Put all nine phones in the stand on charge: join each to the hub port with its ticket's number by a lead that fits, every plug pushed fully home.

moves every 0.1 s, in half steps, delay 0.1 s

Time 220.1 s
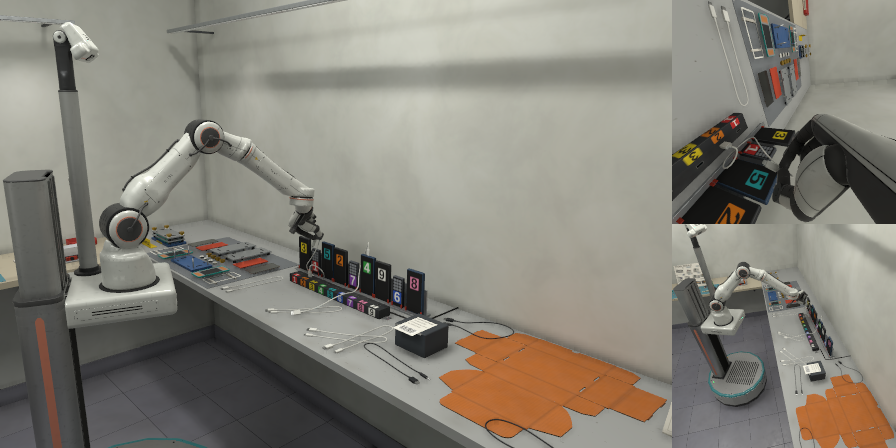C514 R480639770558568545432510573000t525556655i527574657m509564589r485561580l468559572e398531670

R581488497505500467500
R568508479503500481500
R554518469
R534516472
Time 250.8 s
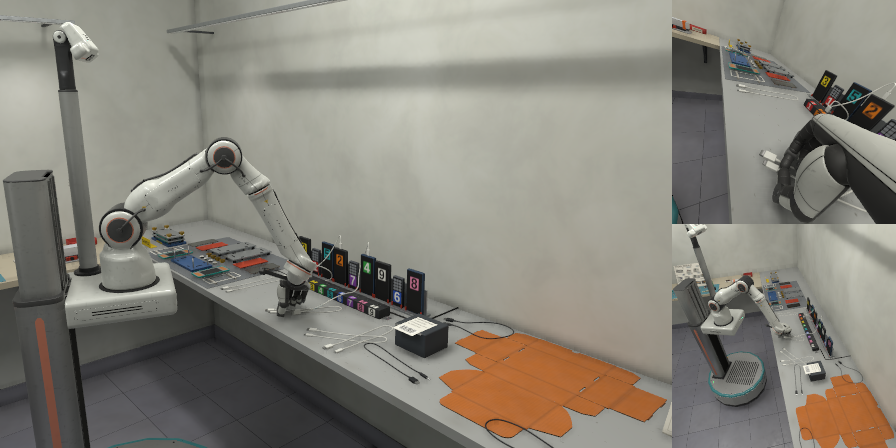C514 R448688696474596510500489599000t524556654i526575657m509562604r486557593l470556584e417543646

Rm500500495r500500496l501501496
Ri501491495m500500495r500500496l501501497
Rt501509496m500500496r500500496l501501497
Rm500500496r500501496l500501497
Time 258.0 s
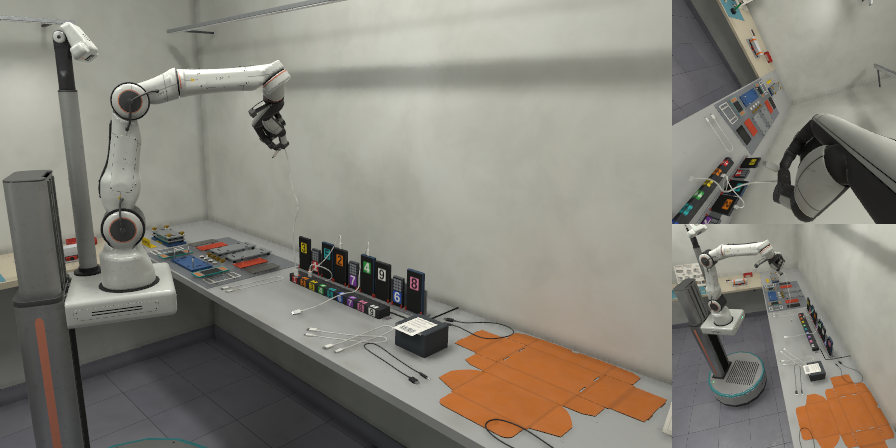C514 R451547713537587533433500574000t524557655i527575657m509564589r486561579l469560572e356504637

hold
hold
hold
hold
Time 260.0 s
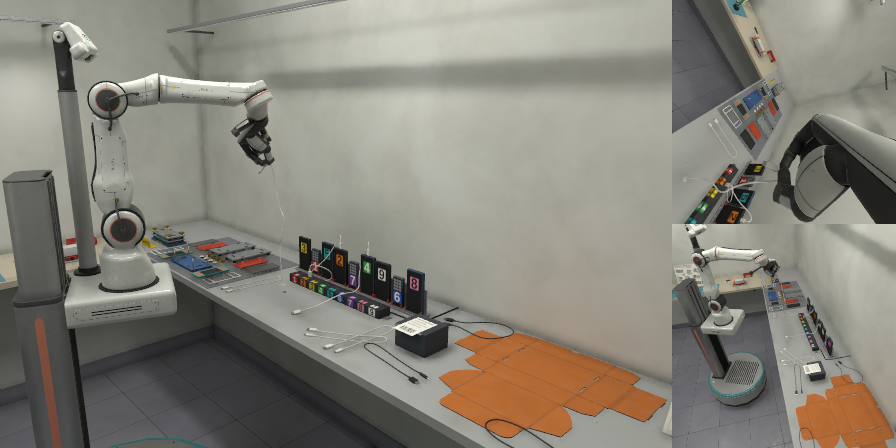C514 R438562713539586534434500575000t524557655i527575657m509564589r486561579l469560572e343503632

R484526499
R491512497
hold
hold
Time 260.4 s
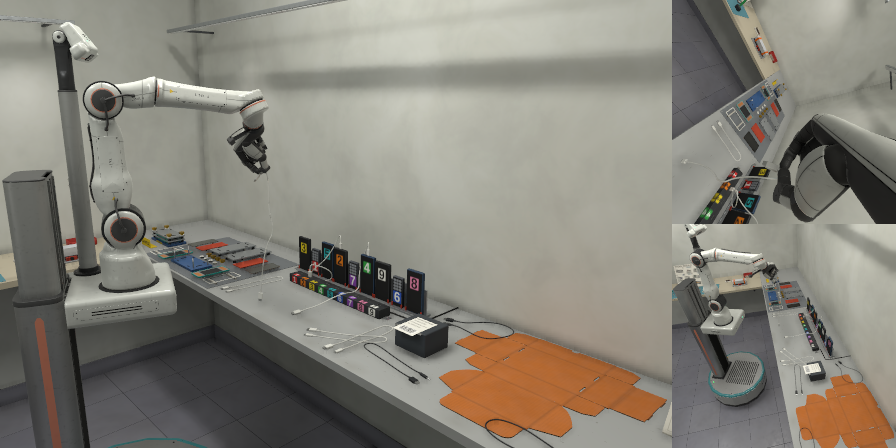C514 R435567713538586533434500575000t524557655i527575657m509564589r486561579l469560572e340503631

hold
hold
hold
R503514506502500502500
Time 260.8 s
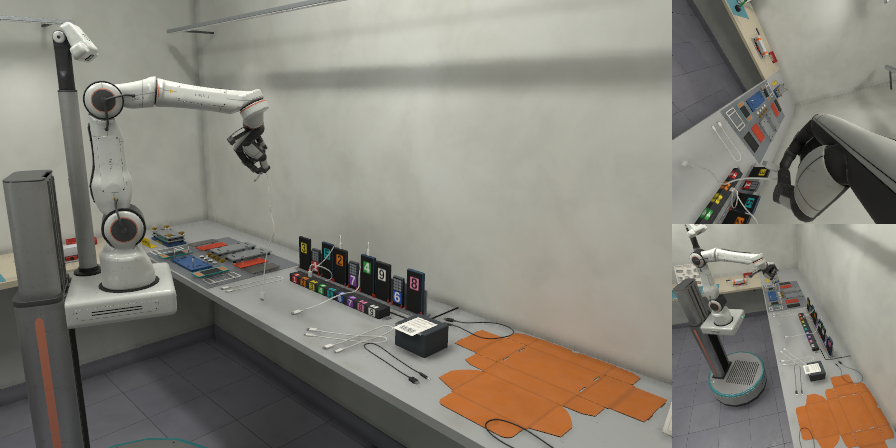C514 R435567713538586533434500575000t524557655i527575657m509564589r486561579l469560572e340503631

R511532517504502501500
R519552529506502501500
R525562541506500499500
R535574557508500497500
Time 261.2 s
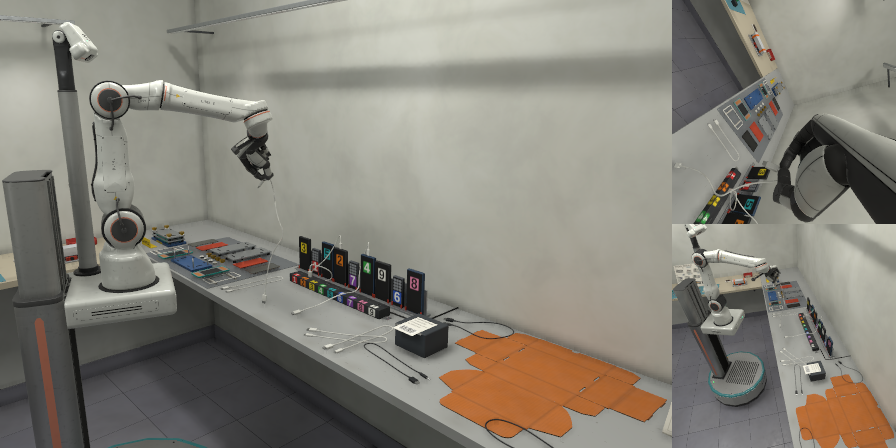C514 R438575718537586535434497575000t524557655i527575657m509564589r486561579l469560572e344503632

R544578574509500493500
R550578585510500488500
R553570591510500484500
R553562595509498482500
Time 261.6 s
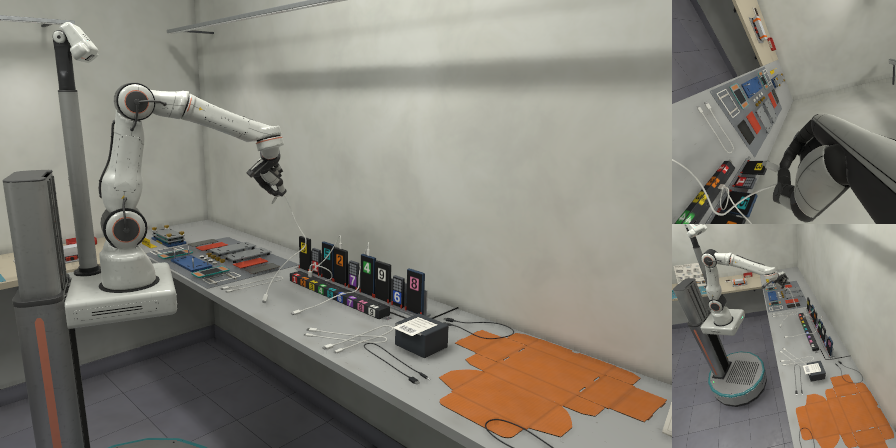C514 R448592735542582540434497575000t524557655i527575657m509564589r486561579l469560572e358504639

R552558597507498481500
R550560599507498479500
R548558600506498477500
R548562600504500475500
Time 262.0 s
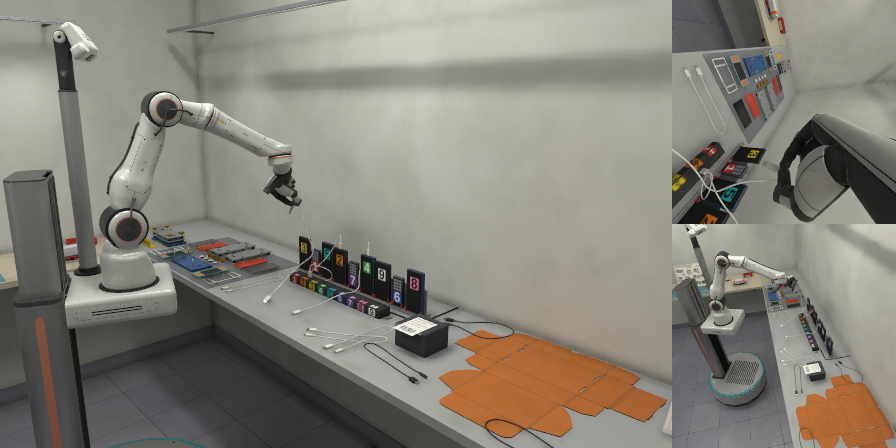C514 R460605757551574543433503574000t524557655i527575657m509564589r486561579l469560572e373509651

R546564598502500475500
R543570594502498475500
R545574590502498473500
R552576573500500476500
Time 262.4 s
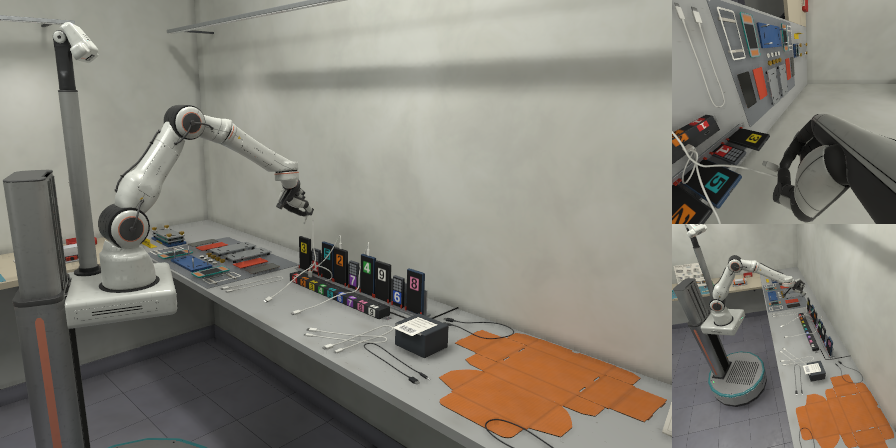C514 R471620778562565543434515573000t524557655i527575657m509564589r486561579l469560572e384520666

R556570548501500480500
R558556509502500486500
R551536478
R538516470
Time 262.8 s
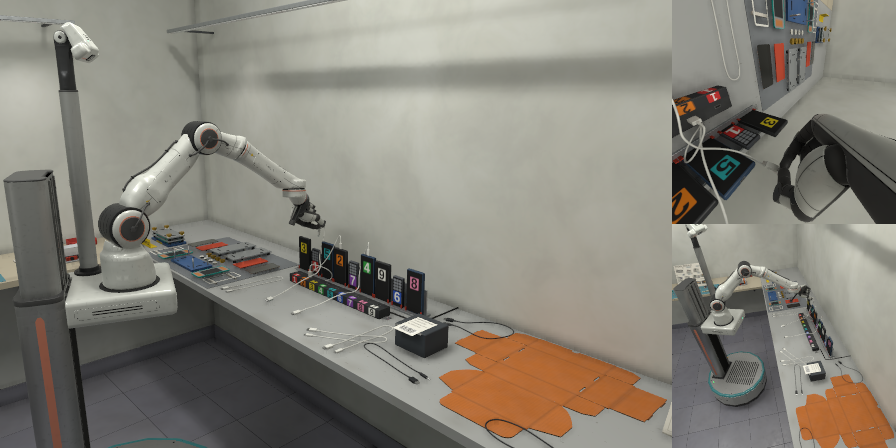C514 R484635785570558542436523573000t524557655i527575657m509564589r486561579l469560572e394532677

R523508480
R513502490
R505500493
hold
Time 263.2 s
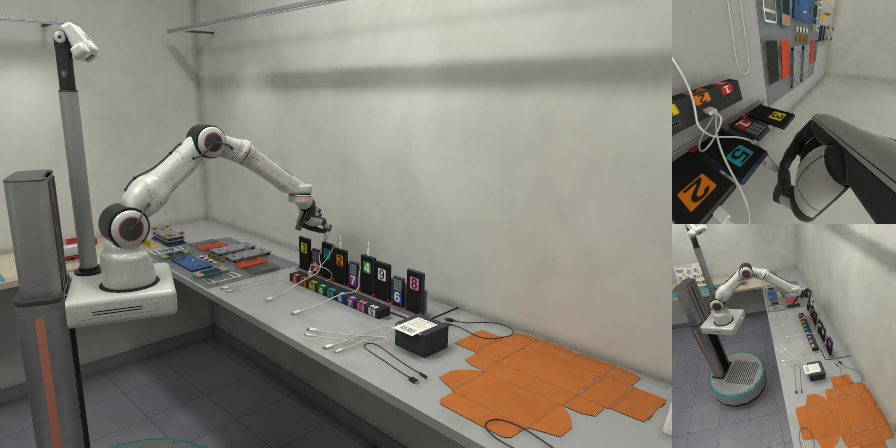C514 R488637782570557543436523573000t524557655i527575657m509564589r486561579l469560572e397535676

R499498496
hold
hold
hold
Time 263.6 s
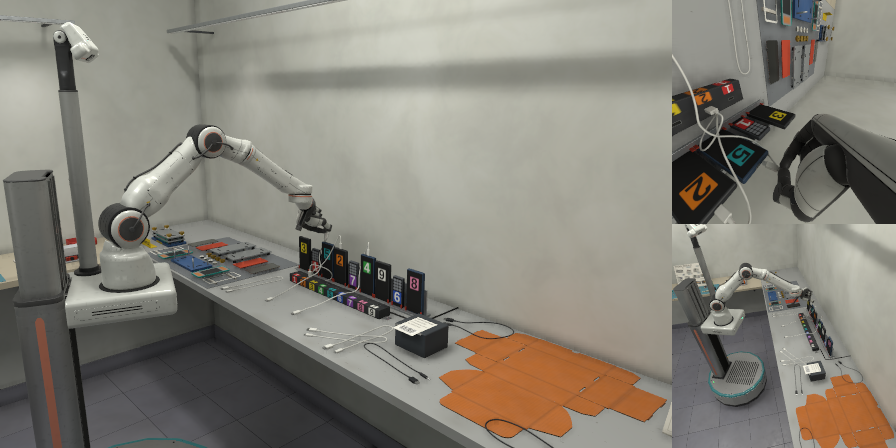C514 R488637782570557543436523573000t524557655i527575657m509564589r486561579l469560572e397535676

hold
hold
R497496496
hold
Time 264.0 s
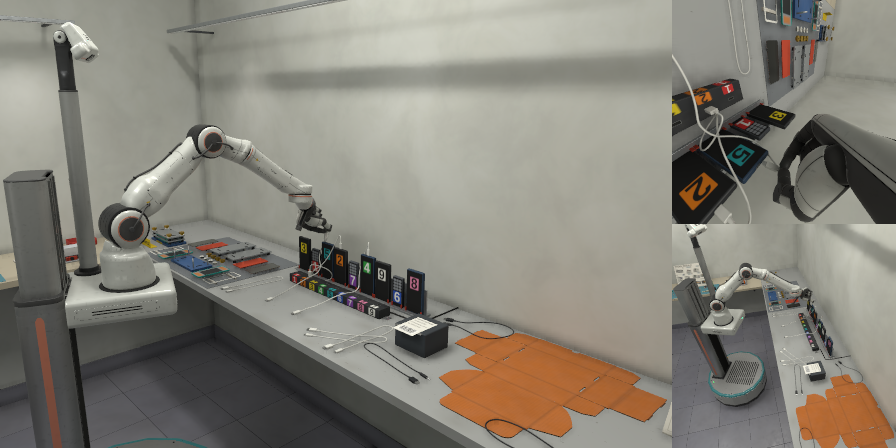C514 R488637782570557543436523573000t524557655i527575657m509564589r486561579l469560572e397535676

R499496496
hold
hold
R504500499
R510502500
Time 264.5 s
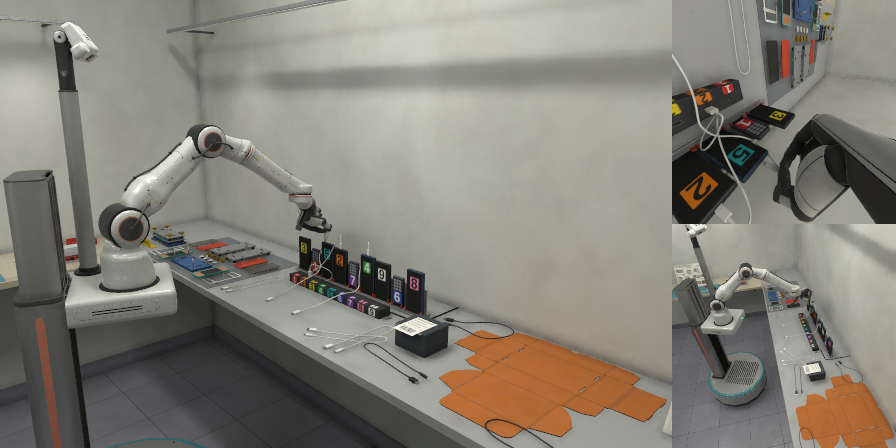C514 R488637782570557543436523574000t524557655i527575657m509564589r486561579l469560572e397535676

R512504500
R512504500
R509504503
R503506506
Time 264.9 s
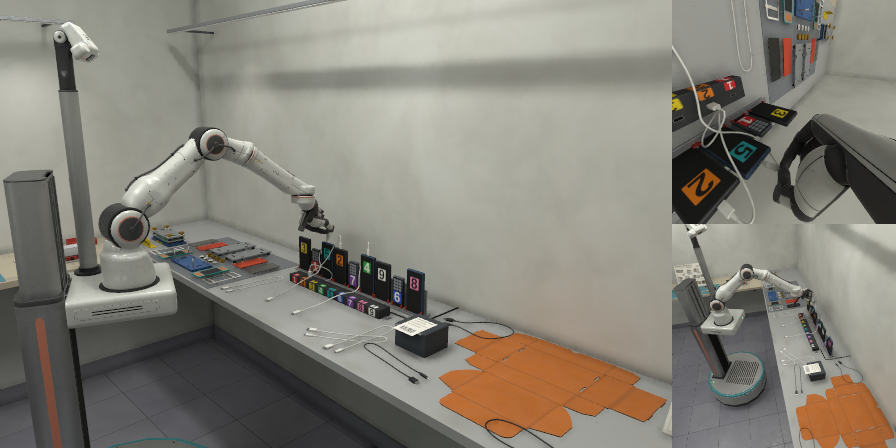C514 R491638782570557543436523573000t524557655i527575657m509564589r486561579l469560572e399537676

R501504506
R501502504
R500502502
R500500502
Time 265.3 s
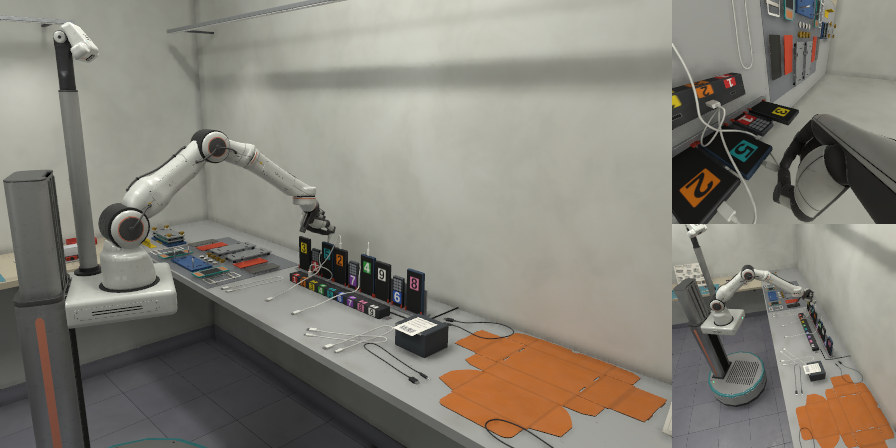C514 R492639784570557543436523574000t524557655i527575657m509564589r486561579l469560572e400539678

R500498502
R500498500502498498500
R495500495511496492500
R492500487520496487500
